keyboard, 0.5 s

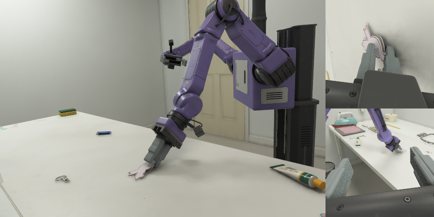R 57 17 1221, 9 8 -99, -97 -23 -11, 94. L -50 282 668, -57 67 -48, 51 74 43, 18. Camera 1055, -1 20 98, 100 7 0

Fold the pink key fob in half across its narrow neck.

L> d24 r15 w20 l1
